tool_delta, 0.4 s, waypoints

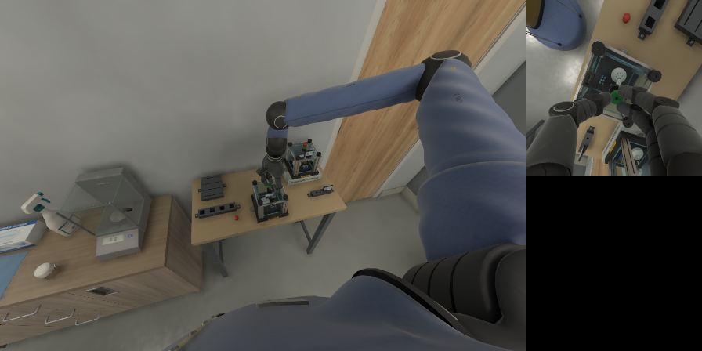R 33 656 528, -5 100 5, -57 -7 82, 8, tips 0 -15 176, 15 15 177, -15 15 177. Base. Head -14 48. Camera 854, 0 75 67, 100 0 0

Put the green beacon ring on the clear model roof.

R500499516500500500492t500509496i500491497m500492498 B500500500 E500500
